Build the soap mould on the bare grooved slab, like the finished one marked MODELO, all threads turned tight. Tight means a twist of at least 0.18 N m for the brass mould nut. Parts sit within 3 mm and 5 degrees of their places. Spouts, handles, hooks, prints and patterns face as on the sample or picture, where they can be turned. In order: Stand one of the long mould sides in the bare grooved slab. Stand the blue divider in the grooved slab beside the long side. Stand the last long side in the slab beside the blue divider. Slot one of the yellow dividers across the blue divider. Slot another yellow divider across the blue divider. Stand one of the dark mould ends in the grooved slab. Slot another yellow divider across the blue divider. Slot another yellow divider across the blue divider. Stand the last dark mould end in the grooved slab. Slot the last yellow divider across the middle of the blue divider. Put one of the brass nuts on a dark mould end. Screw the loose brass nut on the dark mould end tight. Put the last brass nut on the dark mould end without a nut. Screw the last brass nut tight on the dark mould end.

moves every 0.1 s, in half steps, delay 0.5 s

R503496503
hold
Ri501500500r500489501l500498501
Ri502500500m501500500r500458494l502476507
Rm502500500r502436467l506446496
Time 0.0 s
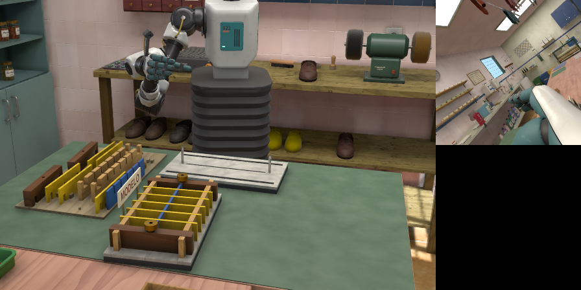C519 R475577641591508460464470412096t515488623i521606624m504606625r487607622l472604602e440630747

Rm502500500r503447447l507438468
Ri501500500r502475452l504460454
Rl502486464
hold
Rt500501500i500499500m500499500r500500497l501501493
R497494503501502501500t500512501i500485501m500488500
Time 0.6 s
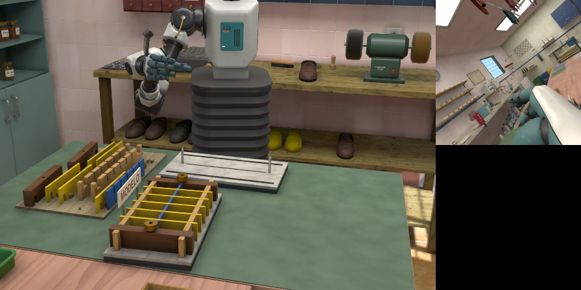C519 R475577641591508460464470411096t515488623i523605624m505606625r488565615l474579609e440630747

R487488507503508503500
R474484514507516504500t500515501i500487500m500488500
R462484518511524506500t500513500i500489500m500488500
R453484521513528507500t500514500i500488500m500488500
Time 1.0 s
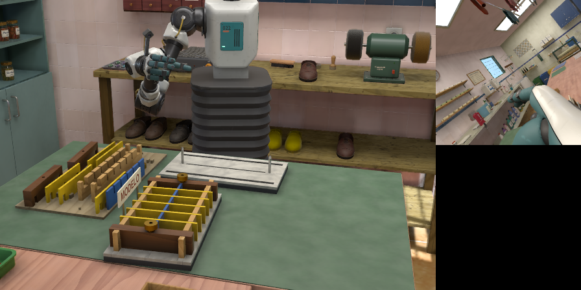C519 R475577641591508460464470411096t515488623i524605624m506606625r490540567l478538564e440630747

R449486522516530507500t500513500i500488500m500488500
R446490522516532507500t500512500i500488500m500488500
R446490522516532507500t500510500i500488500m500488500
R448492521515532510500t500509500i500488500m500488500
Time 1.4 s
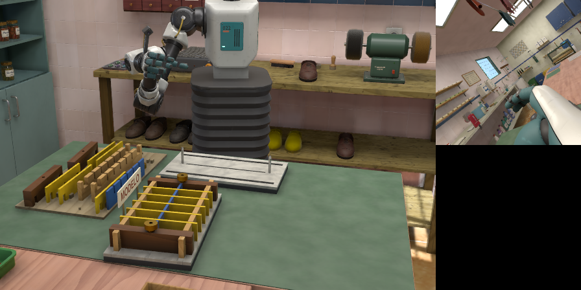C519 R472576642589511456460472413077t515500624i524591625m506595625r490540566l479539559e438630748

R448492521515532510500t500509500i500495500m500488500
R448494521517532509500t500508500i500495500m500495500
R448494521517532509500t500503500m500495500
R449496519517532509500t500501500i500499500m500499500
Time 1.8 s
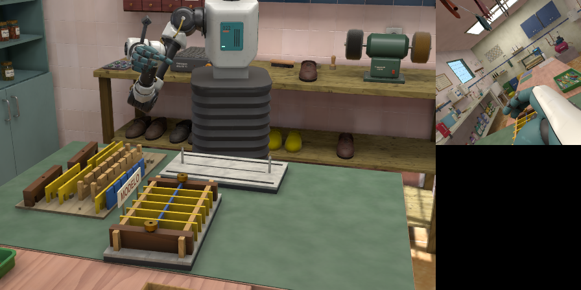C519 R460574646577521439443478421047t515516624i524576625m506580625r490540566l479539559e432628751

R449496519514532509500t501507498i500496499m500494498r500500499l500500499
R449498519514532509500t500501500i500499500m500499500r500500501l500499500
R450502518517532509500t501508498i500495499m500496499r500500499l500500499
R452502517517532509500t501513496i499493498m500494498r500500497l501500497
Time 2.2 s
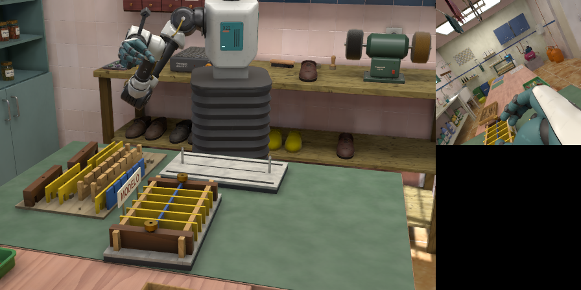C519 R448574650559533427427483434025t515526624i524566625m506566626r490540566l479539559e427625753

R453504515516530507500t500499500i500501500m500501500r500500501l501500500
R462506512513524507500t499494502i500504501
R473506510508518506500t499491503r500500502l500500502
R487502507506510503500l500500501
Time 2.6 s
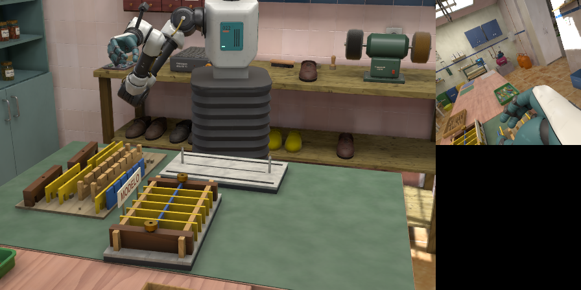C519 R435574654539544419415485450016t516531624i524563625m506562624r490540565l478539559e425623750

hold
R501496501
hold
hold
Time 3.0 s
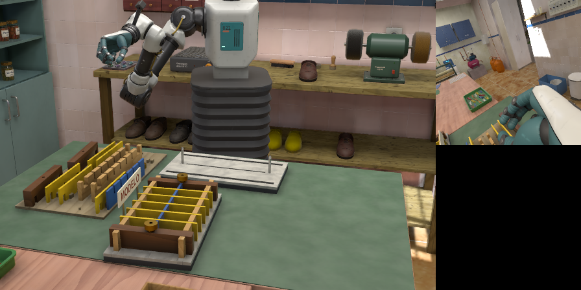C519 R424576657520554419407485467013t516534623i523561625m506562624r490540565l479539559e428623746

R504498501
hold
R504498501e498492518
Re501486527
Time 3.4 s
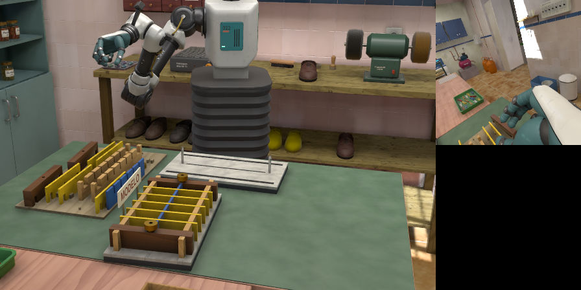C519 R422577658516557419405485471018t515530624i523563625m506563625r490540566l479539559e429623745

Re501482533
Re501486533
Re500482528
Re500482528
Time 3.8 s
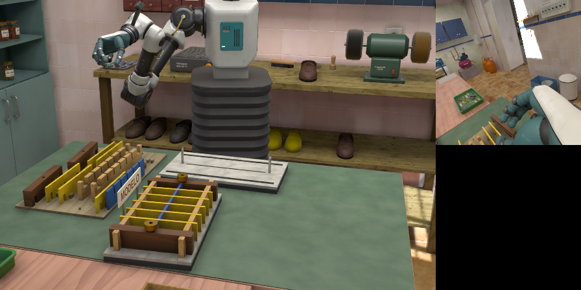C519 R422577658516557419405485471018t515530624i523563625m506563625r490540566l479539559e429623745

Re501482530
Re501482530
Re501482530
Re501482530
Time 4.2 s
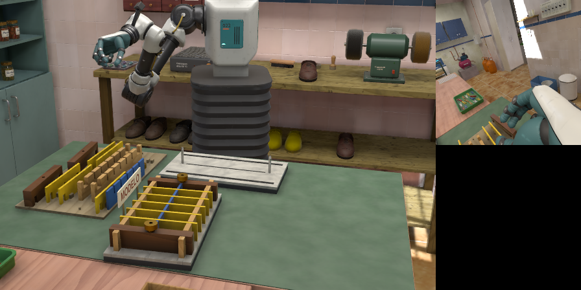C519 R422577658516557419405485471018t515530624i523563625m506563625r490540566l479539559e429622747

Re501482530
Re501482530
Re501482530
Re501482530
Re501482530
Re500482531
Re501482530
Re501482530
Re501482530
Re501482530
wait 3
B501502507
B503505521
B504510538
B506514552
B507517563
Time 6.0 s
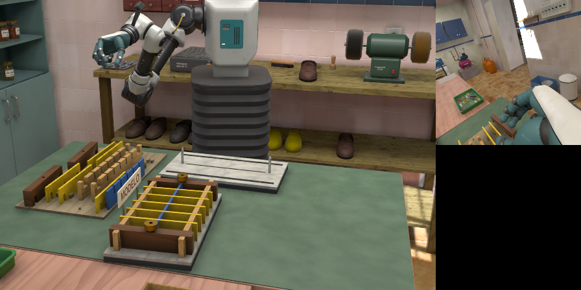C519 R422577658516557419405485471018t515530624i523563625m506563625r490540566l479539559e429622747

B508518569
B507519572
B507518569
B507517564
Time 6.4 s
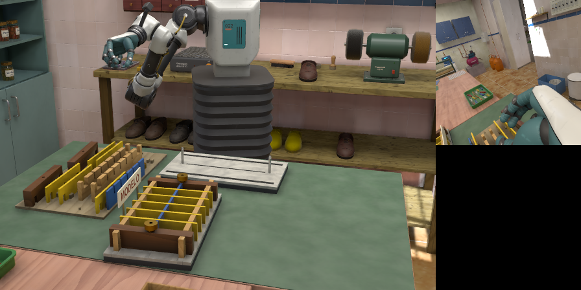C519 R434577650522557421408485464018t515530624i523563625m506563625r490540566l479539559e434622741

B506514553
B504510539
B502505523
hold
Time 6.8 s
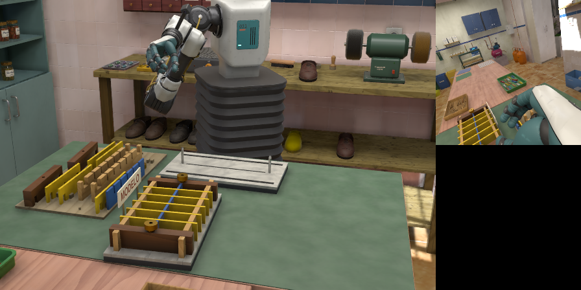C519 R473577633538557427417485446018t515530624i523563625m506563625r490540566l479539559e452622722

hold
hold
hold
hold
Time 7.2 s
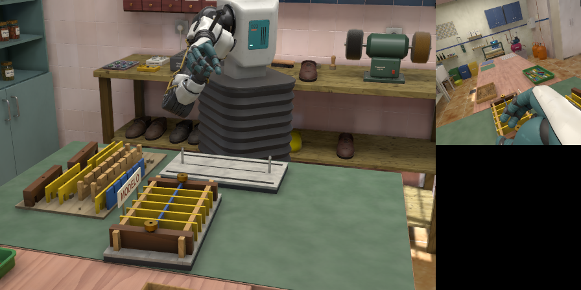C519 R501577626547557433426485435018t515530624i523563625m506563625r490540566l479539559e469622711

R489500500503506500500
R467506498506512500500
R443522494511520500500
R427538491516528499500
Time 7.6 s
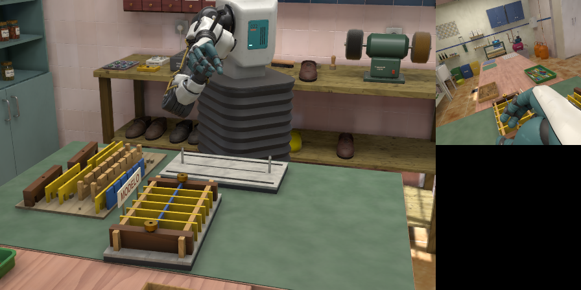C519 R500577626548557433426485434018t515530624i523563625m506563625r490540566l479539559e470622710

R417548490517532500500
R414552490517534500500
R414554487517534500500
R414556487520534500500
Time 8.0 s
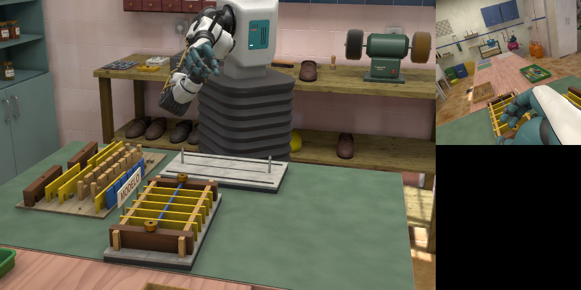C519 R496579625544559432423487438018t515530624i523563625m506563625r490540566l479539559e466620710

R417556487520532500500
R415558485517532500500
R415558485517532500500
R415556485517532500500
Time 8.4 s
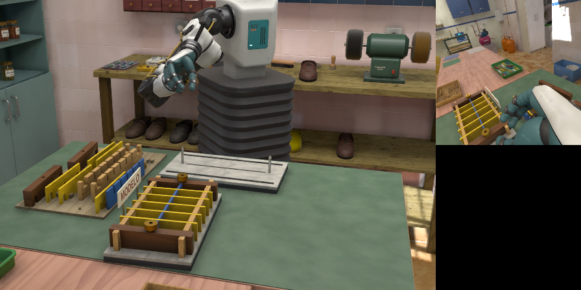C519 R478590623529567431410494456018t515530624i523563625m506563625r490540566l479539559e449613714

R414556487517532500500
R414560487518532502500
R417560487518532502500
R421562485517532500500
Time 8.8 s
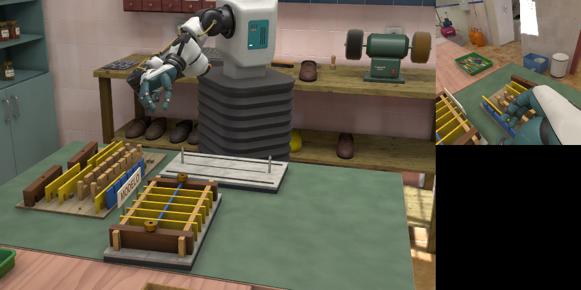C519 R459603620514575436402499478018t515530624i523564625m506563625r490540566l479539559e440605717

R424562485516530499500
R429558488514528500500
R448544493510520501500
R468530496507512501500
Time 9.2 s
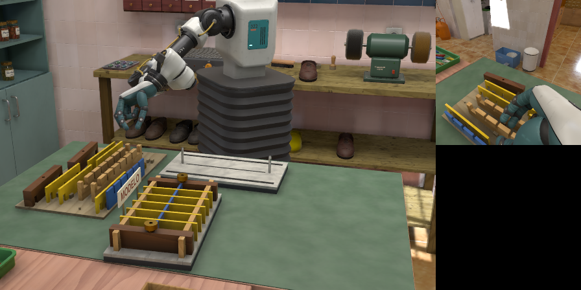C519 R439616617500583445400501501018t515530624i523564625m506563625r490540566l479539559e441606716

R486512500503506500500
hold
hold
hold
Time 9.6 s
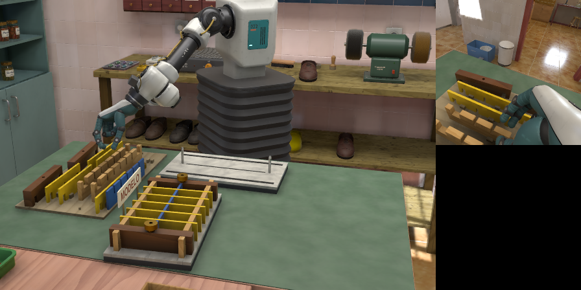C519 R423630615491589456402501522018t515530624i523564625m506564625r490540566l479539559e450609710

hold
R503494503
R503492503
hold
hold
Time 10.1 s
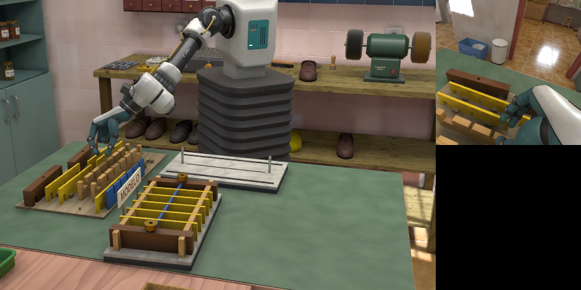C519 R420633614489590458403500526018t515530624i523564625m506563625r490540566l479539559e453609707

hold
R501508504
R501522504
R501530504
R501528501499502501500
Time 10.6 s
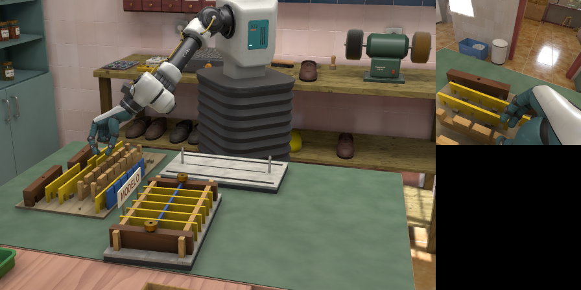C519 R420632614489590458403500526018t515530624i523564625m506563625r490540566l479539559e453609707

R501524501
R503520503
R503514503
R503510503
R503504503
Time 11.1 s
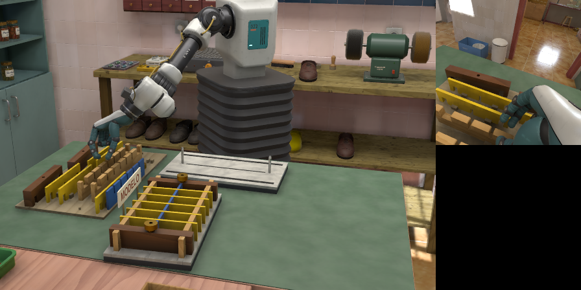C519 R420637615489590458403500526018t515530624i523564625m506563625r490540566l479539559e453610708

hold
R500496503
hold
hold
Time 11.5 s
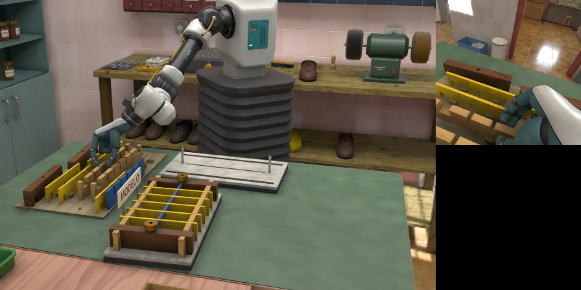C519 R420642615488590458404500526018t515530624i523564625m506563625r490540566l479539559e455612709

hold
Rt500506500i500495500m500496500
hold
Rt500506500i500495500m500496500
Rt500505500i500494500m500496500
Rt500500499i500499500m500496500
Rt500506498i499497499m500498499
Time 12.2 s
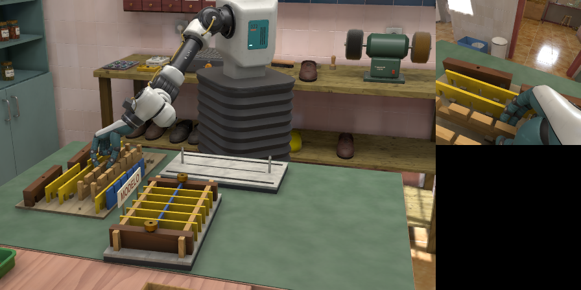C519 R420643615488590458404500526018t515530624i523564625m506563625r490540566l479539559e456613709

Rt501516494i498493497m500495497r500501498l500501498
Rt503526490i498489495m500491495r500500497l501500497
Rt503525490i498488495m499490495
Ri498487495m499489495r500500497l501501497
